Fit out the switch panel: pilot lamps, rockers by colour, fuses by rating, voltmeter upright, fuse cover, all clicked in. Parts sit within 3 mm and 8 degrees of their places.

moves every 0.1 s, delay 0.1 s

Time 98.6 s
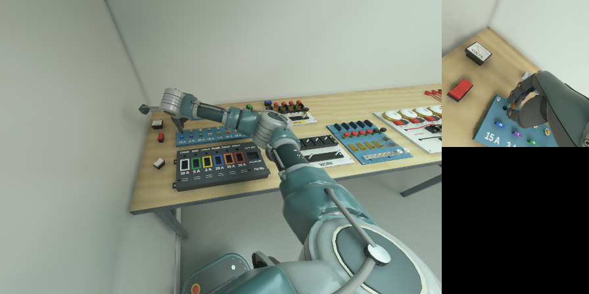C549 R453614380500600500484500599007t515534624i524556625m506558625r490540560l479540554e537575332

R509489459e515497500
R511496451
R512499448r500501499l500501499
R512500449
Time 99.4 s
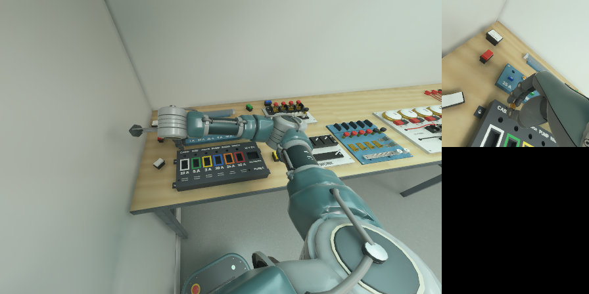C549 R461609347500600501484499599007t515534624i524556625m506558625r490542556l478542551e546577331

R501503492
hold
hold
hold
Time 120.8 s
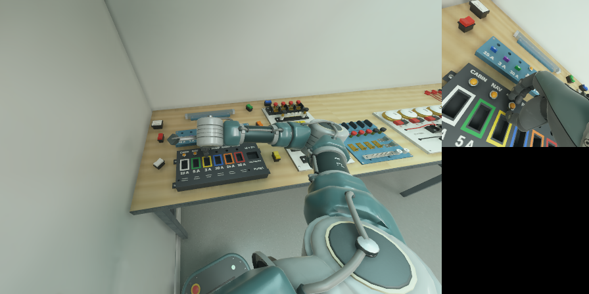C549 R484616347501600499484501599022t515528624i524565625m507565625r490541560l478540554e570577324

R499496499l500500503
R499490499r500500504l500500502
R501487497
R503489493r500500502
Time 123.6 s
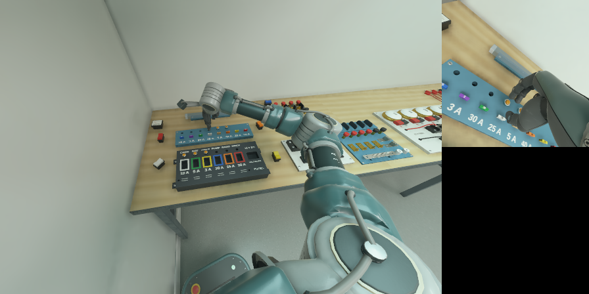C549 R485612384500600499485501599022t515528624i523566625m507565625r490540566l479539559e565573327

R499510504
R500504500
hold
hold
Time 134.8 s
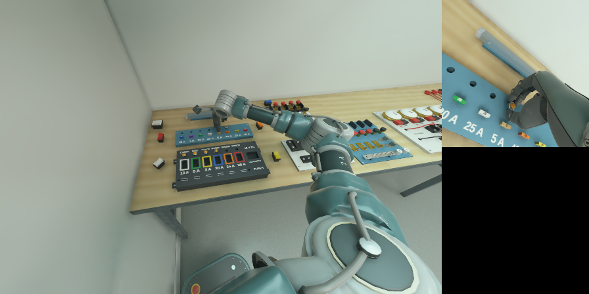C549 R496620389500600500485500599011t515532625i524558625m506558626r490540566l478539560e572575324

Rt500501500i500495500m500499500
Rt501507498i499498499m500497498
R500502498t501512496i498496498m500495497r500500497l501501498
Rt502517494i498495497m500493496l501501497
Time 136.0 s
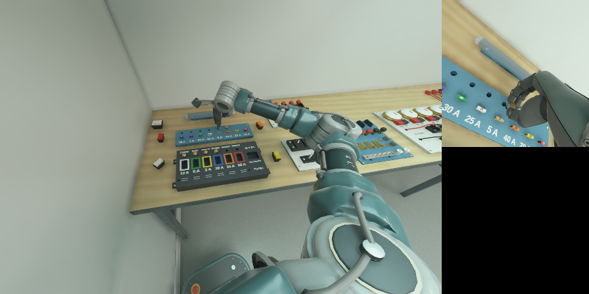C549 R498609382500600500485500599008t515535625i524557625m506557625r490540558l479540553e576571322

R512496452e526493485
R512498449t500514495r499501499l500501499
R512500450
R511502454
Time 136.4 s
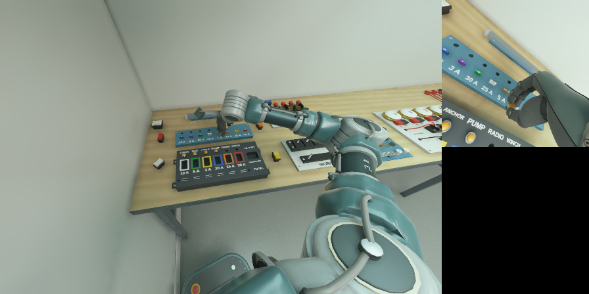C549 R503609363500600501485499599007t515535624i524557625m506557625r490541557l478541552e586569316

R509503462r500502499l500501499
R506505472
R503505483
R501502493499500500500
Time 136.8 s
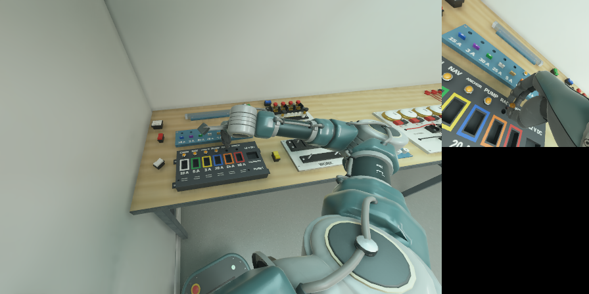C549 R506610351500600501485499599007t515535624i524557625m506557625r490543556l478542551e591568313

R500500498
hold
hold
R499502499
R499505499
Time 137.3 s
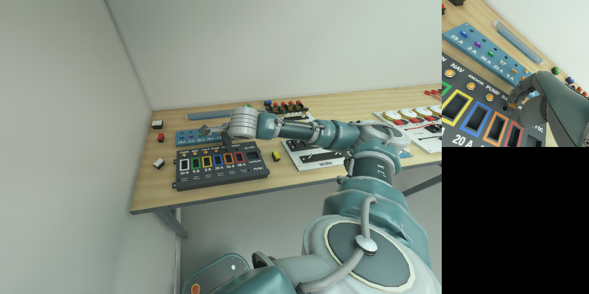C549 R506610350500600500485500599007t515535624i524557625m506557625r490543556l478542551e591568312

R499506499
R499505499
R499505499
R500506499
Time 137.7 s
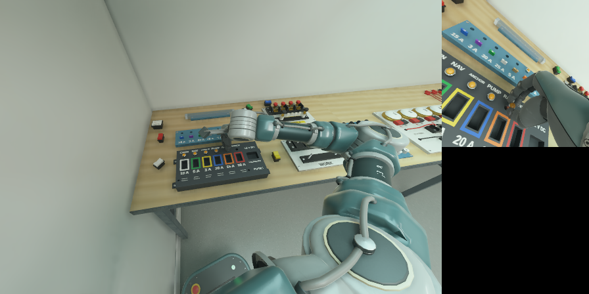C549 R506613351500600500485500599007t515535624i524557625m506557625r490543556l478542551e591569312

R500507498
R500506498
R499504499
R499501499
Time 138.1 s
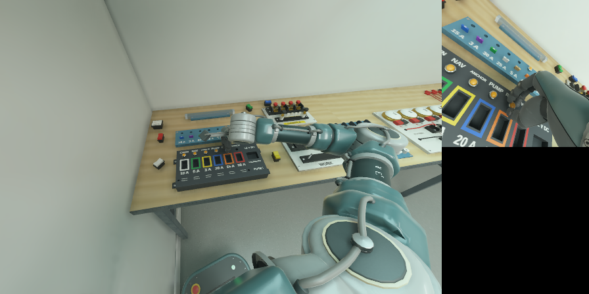C549 R506616351500600500485500599007t515535624i524557625m506557625r490543556l478542551e591570312

hold
hold
Rt500510497i499495499m500495498
Rt500503499i500498499m500498499
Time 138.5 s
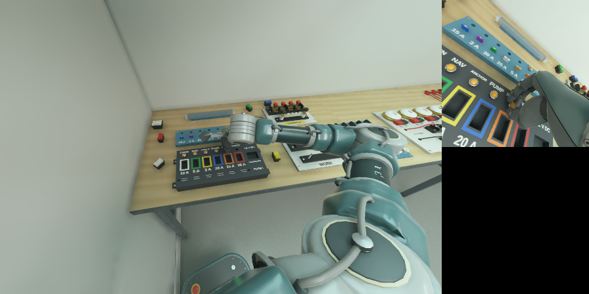C549 R506616351500600500485500599007t515535624i524557625m506557625r490543556l478542551e591570312

Rt500499500i500501500m500501500
Rt500499500m500501500
Rt500498500i500502500m500502500
Rt500498500i500502500m500502500
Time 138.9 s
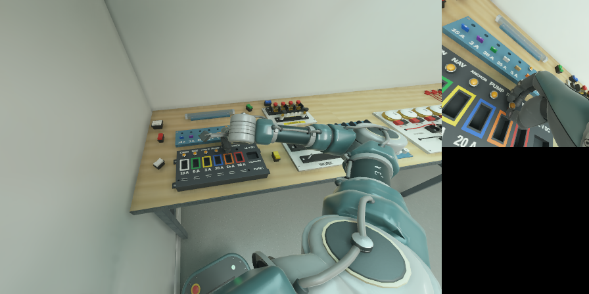C549 R506616351500600500485500599011t515533624i524559625m507559625r490543556l478542551e591570312

Rt500495500i500506500m500507500r500499501l500499501
Rt500496500r500499502l500500503
Ri499504500m500504500r500498506l500499504
Rr500499504l501498506
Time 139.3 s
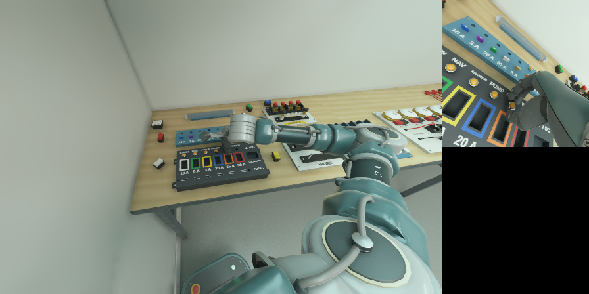C549 R506616351500600500485500599020t515529624i525564625m507564625r490542557l478542552e591570312

R500498499r500497504l501498503
R500493499r500498503
R500487498r500499503l500500502
R502487495
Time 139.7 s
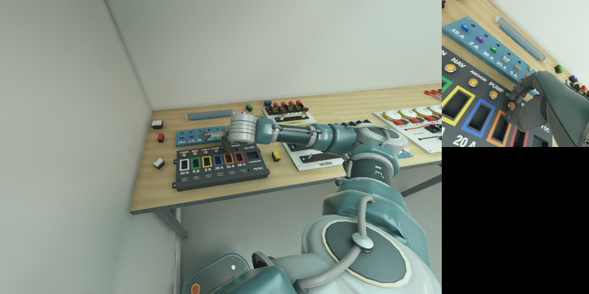C549 R506615351500600500485500599022t515528624i524565625m507565625r490539562l478540557e591570312

R504492492
R505497490r500501501
R505500491r500501501
R503504494r500501502l501499501
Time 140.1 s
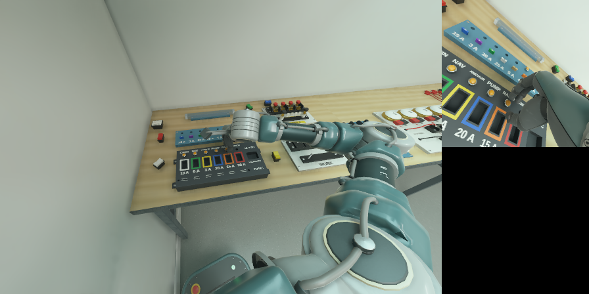C549 R507611348500600500485500599022t515528624i524565625m507565625r490540564l478540559e593568310

R501509497
R500515499
R500521500
R500521498i501503501
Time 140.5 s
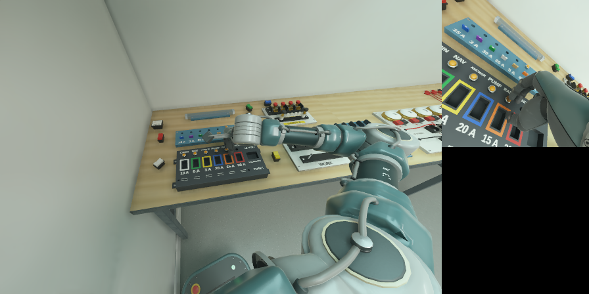C549 R508614348499600502485498599021t515528624i523562624m507565625r490540566l479539560e594569310

Ri501505503
Ri501507504
Ri502508505
R501518495i502510505
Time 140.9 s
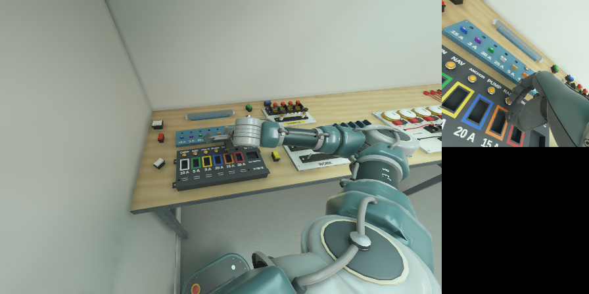C548 R508614349498600504485496599020t515528624i523560623m507565625r490540566l479539560e594569310

R501512495i502511505
R500506496i502512504
R500500499i502512503
R499495503i502512503e499494503
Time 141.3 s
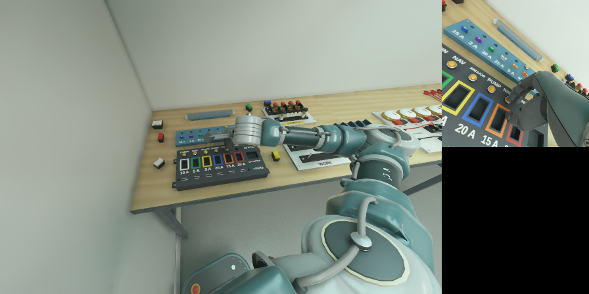C549 R508613348499600502485498599021t515528624i523563625m507565625r490540566l479539560e594569310

R499492516i502511502
R498489528i499496499
R497493541i499492498
R497497550i499493498
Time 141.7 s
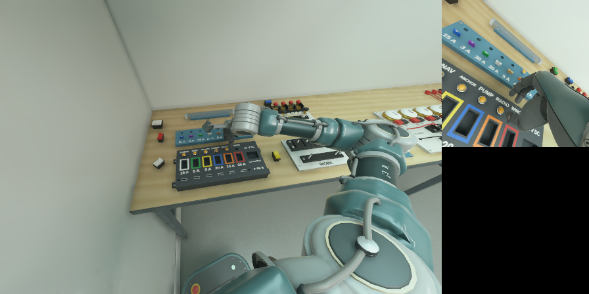C549 R508610356500600500485500599025t515528624i525570627m507565625r490540566l479539560e593567311

R497499555
R497499555501500500500
R497502552t500501500
R498507545e482503512
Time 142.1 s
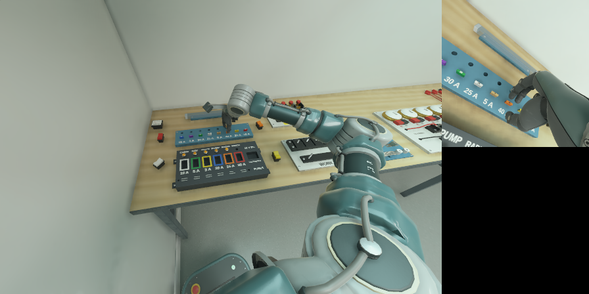C549 R507610382500600499484501599023t515528624i524565626m507565625r490540566l479539560e583570318

R499512530
R499515516
R499511505
hold
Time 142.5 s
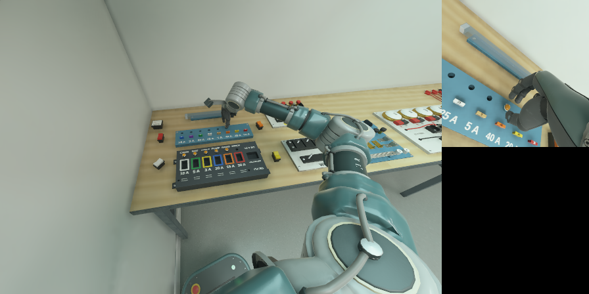C549 R506616390500600499484501599022t515528624i524565626m507565625r490540566l479539560e579571320

hold
hold
R501505499
R501511499501500499500
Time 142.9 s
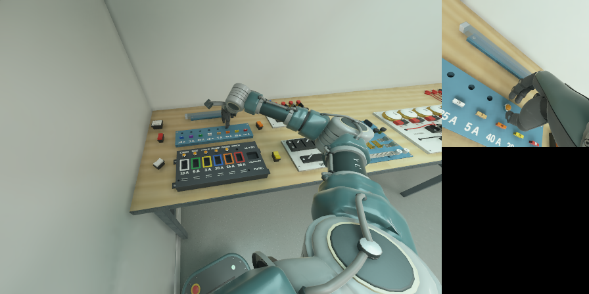C549 R507617391500600500484500599022t515528624i524565626m507565625r490540566l479539560e580572320

R501513499
R500510499
R500505499
hold
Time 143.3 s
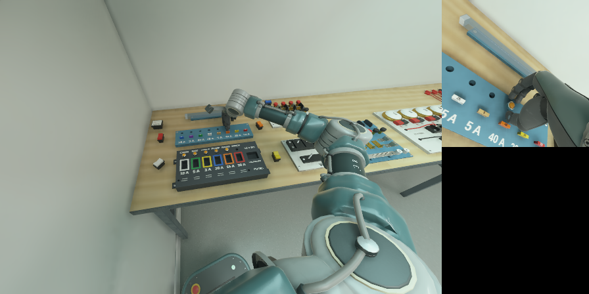C549 R507621391501600501484500599022t515529624i524565626m507565625r490540566l479539560e580573320

hold
R498501498
R497501498
hold
Rt502499500
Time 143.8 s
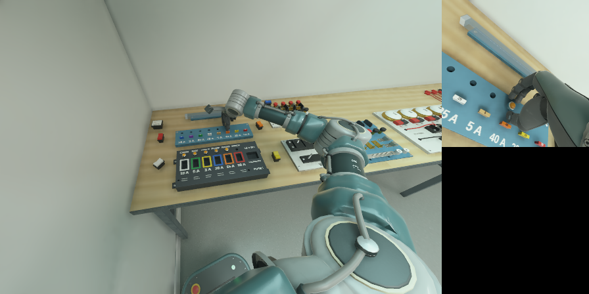C549 R507621391501600501485500599022t513529624i524565626m507565625r490540566l479539560e579573320

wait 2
Rt502504500i500494500m500495500
Rt501504500
Rt501504500i500494500m500495500
Rt500504500i500493500m500495500
Rt500504500i500494500m500495500
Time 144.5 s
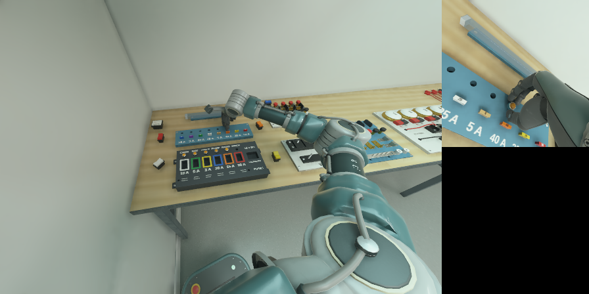C549 R507621391501600501485500599014t515531624i524560626m507561625r490540566l479539560e579573320

Rt500504500i499493499m500497500
Rt500502499i499497499m500498499
Rt501508498i499496498m499496498r500500498l500500499
Rt502513495i498494497m499493496r500500497l500500497
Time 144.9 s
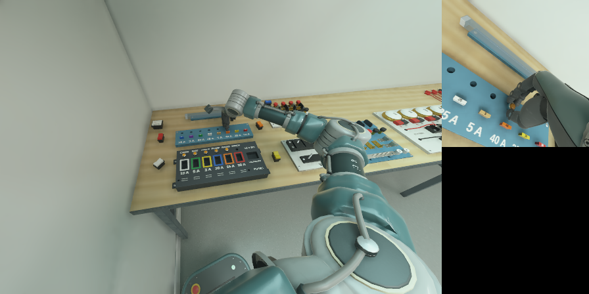C549 R507621391501600501485499599009t515533625i524556626m507558626r490540566l479539560e579573320

Rt502515495i498493497l501500497
R500497498i498493498m500493497r500500497
R500491498r500500497l501501497
R500485498
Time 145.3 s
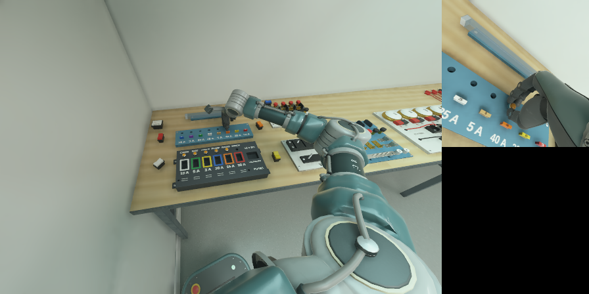C549 R507621391501600500485500599007t515534624i524556625m506558625r490540563l479539557e579573320

R500481497r500500497l500500498
R501479492t501511497r500500497l500500498
R503478483t501509498i499495498m500495498l500500498
R507481471r500501497l500501498
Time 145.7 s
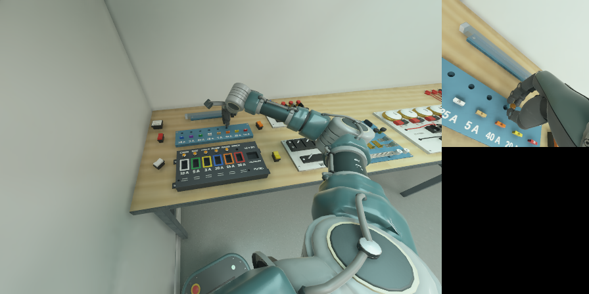C549 R507613388501600501484500599008t515534624i524555626m506557625r490540559l479540553e582570319

R510489459t501510497
R512496452499500500500t501511497m499495498l500501499e528491480
R512499450t501513496i499495498m499494497r499501499l500501499e527489479
R512500451t501514496i499494498m499493497
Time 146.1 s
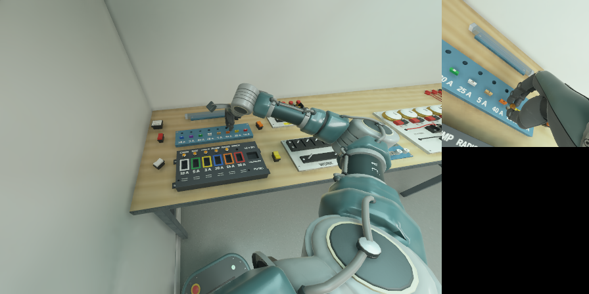C549 R511609374501600501484499599008t515533624i524555626m507557625r490541557l479541552e589568314

R511502454499500500500t501514495r499501499l500501499
R509503462r500502499
R506505473
R503505484499500500500i498493498
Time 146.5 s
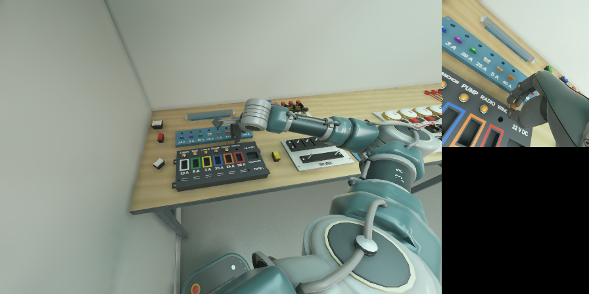C549 R515609356501600501485499599007t515534624i524555626m506558625r490542556l478542551e598564306

hold
R500500497
hold
hold
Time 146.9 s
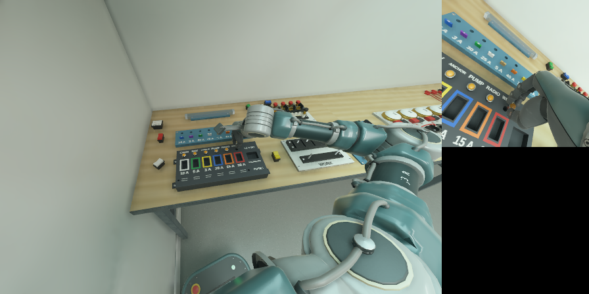C549 R516611352501600500485500599007t514534624i524554626m506557625r490543556l478542551e600564304

R499502499t501509498i499496498m500495498
R499504499
R500505499
R500505499t501510497
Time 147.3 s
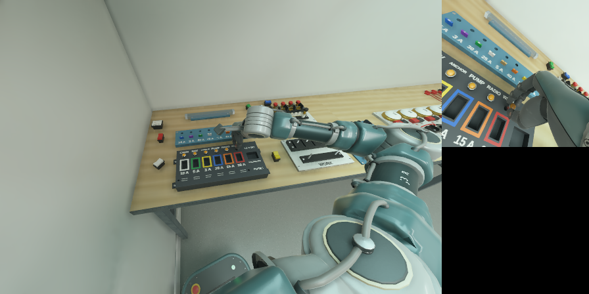C549 R516611352501600500485500599007t514534624i524555626m506557625r490543556l478542551e600564304

R500505499
R499506499
R499507499
R499506499
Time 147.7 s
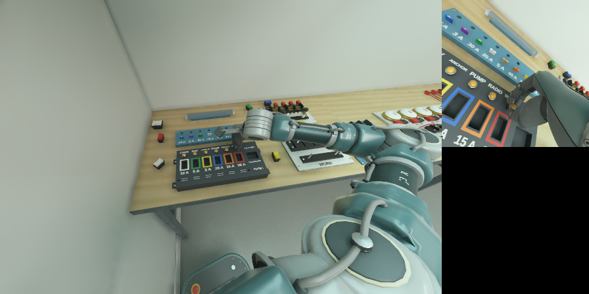C549 R516614352501600500485500599007t514534624i524555625m506558626r490543556l478542551e600565304

R500504499
R500501498
hold
Rt500511496i498494498m500494497
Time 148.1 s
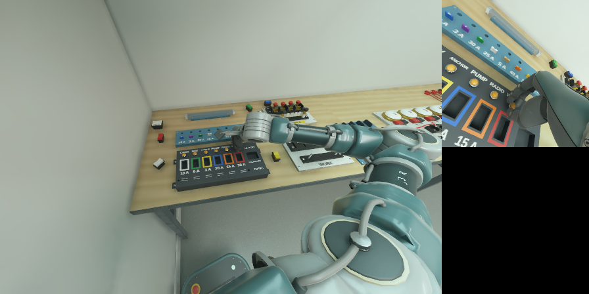C549 R516616352501600500485500599007t515534624i524555626m506558626r490543556l478542551e600565304

Rt500508498i499496499m500495498
Rt500503499i500499499m500498499
Rt500499500i500501500m500501500
Rt500499500m500501500
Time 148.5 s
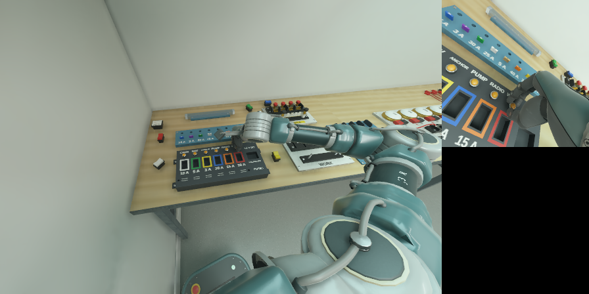C549 R516616352501600500485500599008t514534624i524556626m506558626r490543556l478542551e600565304

Rt500498500i500502500m500502500
Rt500497500i500502500m500502500
Rt500494500i500507500m500506500r500499501l500499501
Rt500496500i500509499r500499502
